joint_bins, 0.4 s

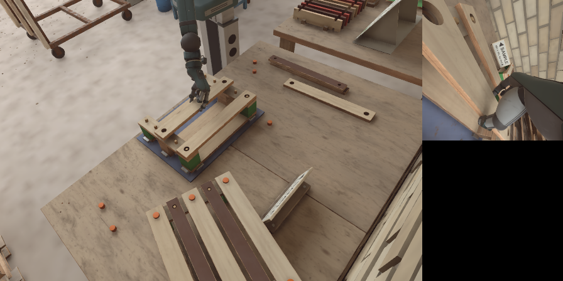R joints -57 58 72 2 -43, 480 629 979, 52 4 -86, -1 100 4, 33, tips 15 14 124, 15 80 125, 7 44 63. Torso joints 729. Base. Camera 844 1367 1738, -30 -56 -77, -80 59 -12

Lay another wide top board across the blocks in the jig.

128 131 127 125 128 48 129 128 129 128 128 128 128 128 128 128 128 128 128
